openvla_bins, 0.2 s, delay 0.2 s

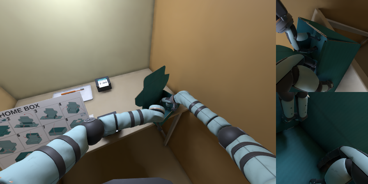R 193 114 790, 0 72 69, -67 -51 54, 27, tips 14 18 104, 18 57 105, 4 58 105. L 79 152 701, -45 45 77, -65 43 -63, 18, tips 17 -29 105, 18 -60 107, 3 -58 105. Base. Head -2 40. Camera 1441, 0 -73 -69

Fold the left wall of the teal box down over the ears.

128 128 128 128 128 128 95 127 129 128 128 128 128 128 128 128 128 129 129 124 126 131 6 130 122 124 128 132 126 128 128 128 128 128 128 128 128
